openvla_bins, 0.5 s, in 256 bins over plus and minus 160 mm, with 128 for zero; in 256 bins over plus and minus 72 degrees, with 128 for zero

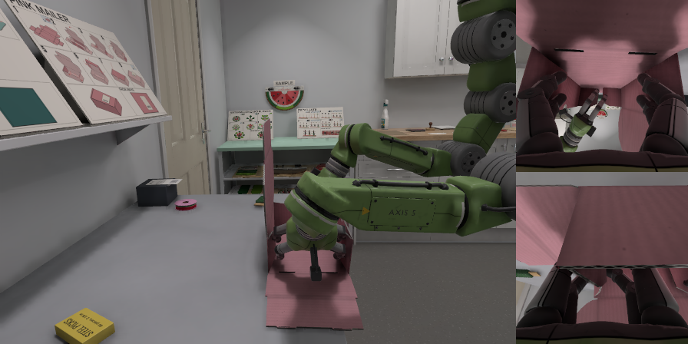R 126 126 885, -50 83 23, -7 22 -97, 0, tips 19 -4 146, 18 9 146, -18 5 146, -18 -8 146. L 108 161 694, 9 46 88, -100 3 8, 103, tips 18 60 147, 18 -60 147, -18 -65 144, -18 65 144. Base. Camera 1215, -4 -98 -22

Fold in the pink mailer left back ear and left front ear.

128 128 129 128 128 128 1 128 128 128 128 128 129 128 128 129 128 128 127 127 129 120 128 128 128 210 128 128 128 128 128 128 128 130 130 128 124 130 128 128 128
